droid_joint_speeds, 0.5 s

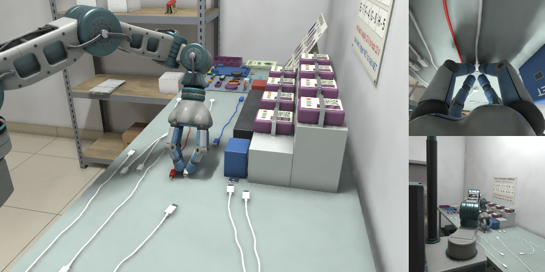R joints -56 -5 68 52 61 75 38, 450 426 827, 2 -43 -90, 83 -50 26, 15, tips 0 -17 157, 18 0 157, 0 16 158, -18 0 157. Torso joints 576. Base. Camera 731 -289 1276, -28 86 -44, 95 31 -1

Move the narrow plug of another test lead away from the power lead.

[0.01, -0.01, 0.00, 0.00, 0.00, 0.00, 0.00, 0.98, 0.000, 0.000, 0.001, -0.002, 0.000, -0.001, 0.000, -0.014, 0.000, 0.011, 0.000, 0.002, 0.000, 0.000, 0.000, 0.000]
